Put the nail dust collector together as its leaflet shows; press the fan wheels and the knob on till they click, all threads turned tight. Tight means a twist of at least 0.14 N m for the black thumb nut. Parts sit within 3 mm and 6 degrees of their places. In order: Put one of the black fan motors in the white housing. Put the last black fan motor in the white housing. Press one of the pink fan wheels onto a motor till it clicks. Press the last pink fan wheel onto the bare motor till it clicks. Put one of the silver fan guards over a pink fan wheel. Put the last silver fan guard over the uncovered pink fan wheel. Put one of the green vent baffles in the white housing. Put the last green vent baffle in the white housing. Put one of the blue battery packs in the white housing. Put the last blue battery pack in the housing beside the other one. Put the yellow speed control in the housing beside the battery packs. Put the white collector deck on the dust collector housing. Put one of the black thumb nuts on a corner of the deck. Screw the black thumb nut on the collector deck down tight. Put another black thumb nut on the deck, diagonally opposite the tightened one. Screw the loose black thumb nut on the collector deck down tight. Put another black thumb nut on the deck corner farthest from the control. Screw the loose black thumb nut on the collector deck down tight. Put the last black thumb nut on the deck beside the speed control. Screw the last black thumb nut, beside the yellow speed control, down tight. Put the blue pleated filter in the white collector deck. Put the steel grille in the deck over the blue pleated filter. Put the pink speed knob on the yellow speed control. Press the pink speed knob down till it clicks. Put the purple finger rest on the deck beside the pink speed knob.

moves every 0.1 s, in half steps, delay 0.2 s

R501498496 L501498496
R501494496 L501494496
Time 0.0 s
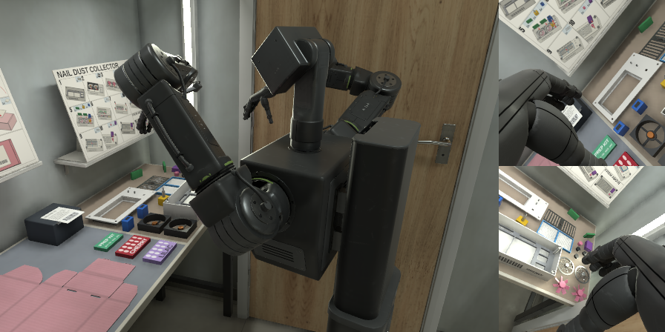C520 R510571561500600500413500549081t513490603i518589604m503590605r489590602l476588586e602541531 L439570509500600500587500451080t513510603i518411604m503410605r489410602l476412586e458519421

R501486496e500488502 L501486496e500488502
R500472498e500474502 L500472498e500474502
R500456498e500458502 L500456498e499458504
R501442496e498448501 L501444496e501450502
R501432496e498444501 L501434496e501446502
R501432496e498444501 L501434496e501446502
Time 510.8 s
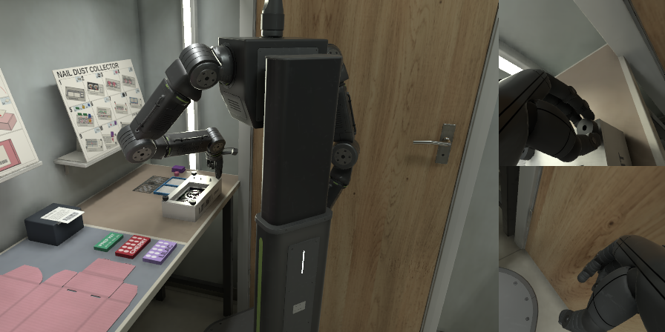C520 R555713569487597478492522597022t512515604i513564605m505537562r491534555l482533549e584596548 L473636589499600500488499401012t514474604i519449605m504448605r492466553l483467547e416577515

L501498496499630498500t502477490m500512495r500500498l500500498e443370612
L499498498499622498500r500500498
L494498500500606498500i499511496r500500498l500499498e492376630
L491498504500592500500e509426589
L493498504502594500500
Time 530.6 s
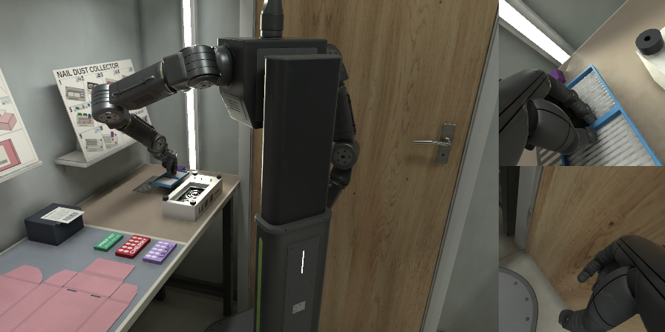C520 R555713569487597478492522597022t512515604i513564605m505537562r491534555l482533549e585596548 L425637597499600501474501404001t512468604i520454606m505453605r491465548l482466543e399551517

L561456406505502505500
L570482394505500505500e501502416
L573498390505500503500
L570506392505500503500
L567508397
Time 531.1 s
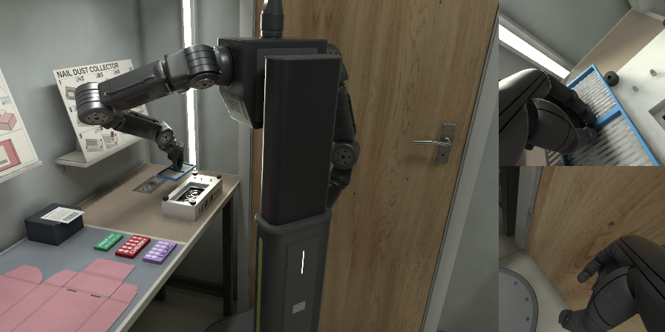C520 R555713569487597478492521597022t512515604i513564605m505537562r491534555l482533549e585596548 L437627579494600504473503404001t512467604i520454606m505453605r492465547l482465542e397549499

L560508410503500503500
L552506424
L540506440501502502500
L530504456501502502500
L517502473
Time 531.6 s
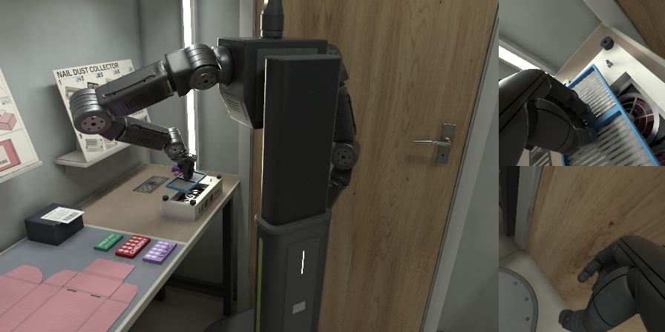C520 R555713569487597478492521597022t512515604i513564605m505537562r491534555l482533549e585596548 L449629561492599507473505404001t512467604i520454606m505453605r492465547l482465542e400551487

L509500488
hold
L502500499
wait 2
L502502499500498500500
L500508498500498498500
L500512498501496496500
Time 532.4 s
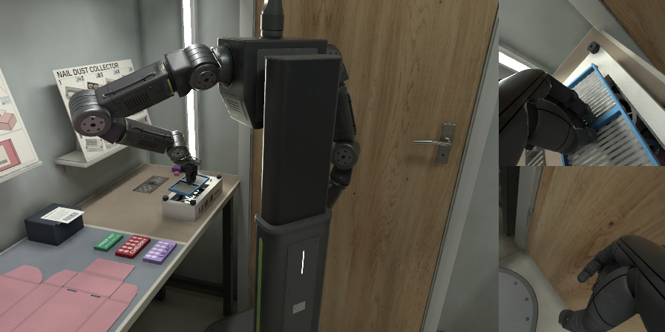C520 R555713569487597478492521597022t512515604i513564605m505537562r491534555l482533549e585596548 L451629558492599508472505404001t512467604i520454606m505453605r492465547l482465542e401551485

L500514498501496496500
L500514500501496496500
L500514500501496496500
L500514500501498496500
L500514498
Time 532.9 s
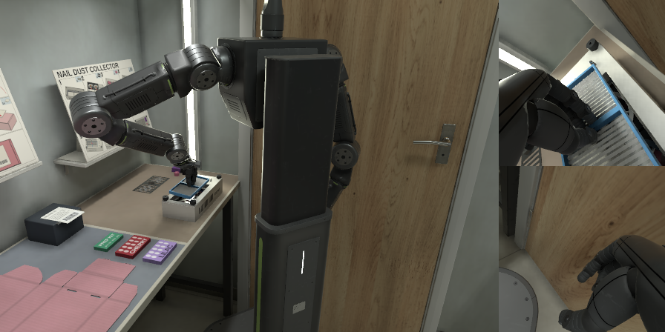C520 R555713569487597478492521597022t512515604i513564605m505537562r491534555l482533549e585596548 L451632558494599508475506403001t512467604i520454606m505453605r492465547l482465542e401553485

L502512499
L505508497
L508504494
L511502490
L507502489
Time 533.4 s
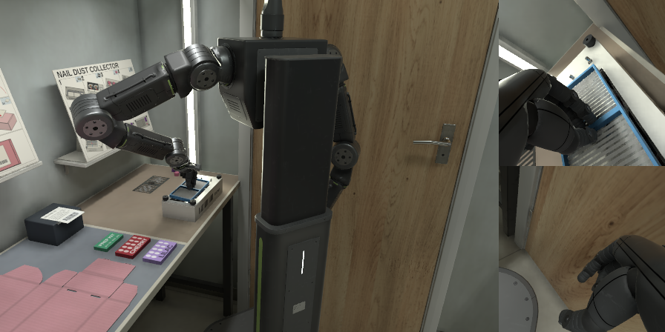C520 R555713569487597478492521597022t512515604i513564605m505537562r491534555l482533549e585596548 L451635557495600508476507403001t512467604i520454606m505453605r492465547l482465542e402554485

L503502488
L500506490497500497500
L500510494495500495500
L499514498494500492500t502489496i498508497m500507497r500499500
L499514498494500492500
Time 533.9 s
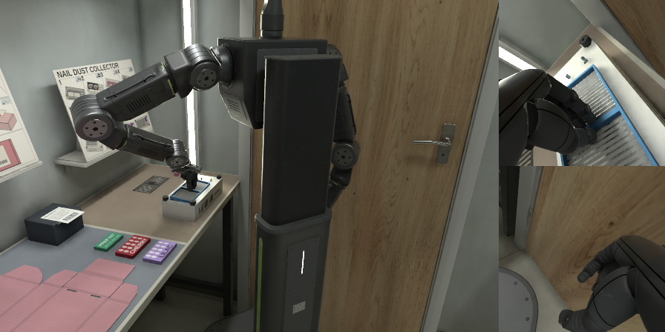C520 R555713569487597478492522597022t512515604i513564605m505537562r491534555l482533549e585596548 L451635555496600508476506403001t512467604i520453606m505452606r492465547l482465542e402554484

L499514498494500492500
L500514500494500492500
L500514500494500492500
L498514501493500494500
L498510501
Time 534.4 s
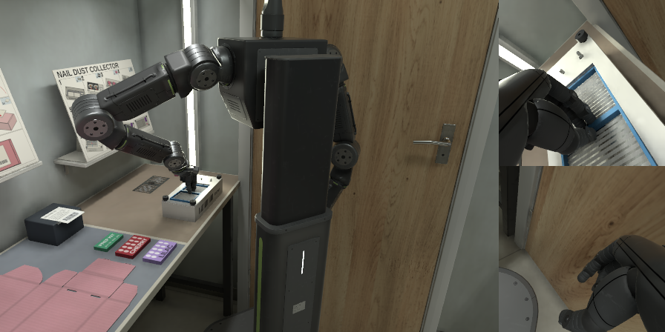C520 R555713569487597478492522597022t512515604i513564605m505537562r491534555l482533549e585596548 L451638556502600503476504403001t512467604i519453606m505452606r492464547l482465542e402554486

hold
hold
L500500500
hold
hold
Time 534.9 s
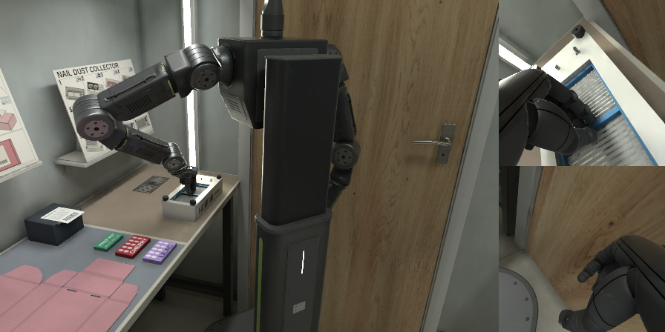C520 R555713569487597478492521597022t512515604i513564605m505537562r491534555l482533549e585596548 L451640556504600501476502403002t512468605i520454606m506453605r492464547l482465542e402554487

Lt501492498i500505498m500504498
Lt500498500i500501500m500501500
Lt500501500i500499500m500499500
Li499498500m500498500
Lt500502500i499498500m500498500
Lt500503500i499497500m500497500
Lt500508500i500493500m500493500r500500501l500500501
Lt500509500m500492500r500500503l500501502
Lt500509500i501496500m500495500r500502505l501502505
Lm500499500r500501503l500501503
L500494500t500504500r500502504
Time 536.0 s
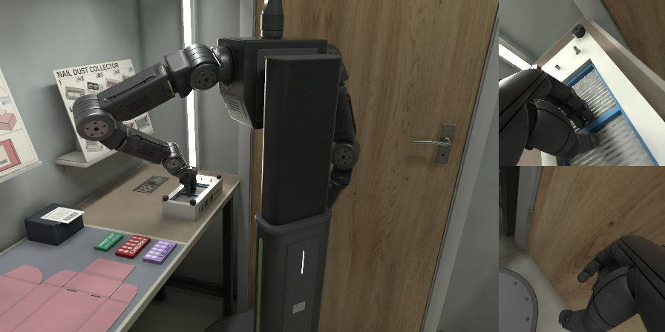C520 R555713569487597478492521597022t512515604i513564605m505537562r491534555l482533549e585596548 L451640556504600501476502403017t512475604i519446606m506445605r492464549l482466544e402554487

L502474499r500501504l500500501
L502454499t500499500m500501500r500501503
L502440499500500498500t500497500r500500502l500500501
L502440500t500496500l500500501
L500458500l500500501
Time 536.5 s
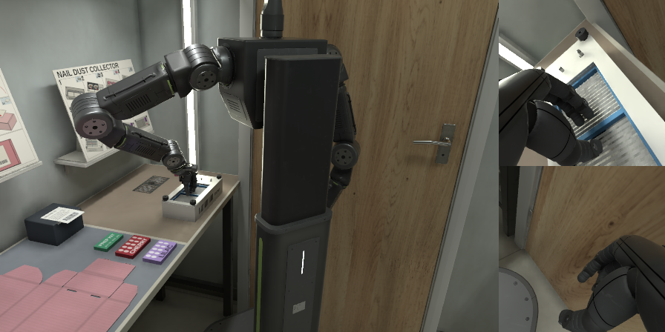C520 R555713569487597478492521597022t512515604i513564605m505537562r491534555l482533549e585596548 L451635556504600501476502403021t512479604i520445606m506445605r492466555l482467547e401551486

Ll500500501
Ll500500501
Ll501500502
hold
hold
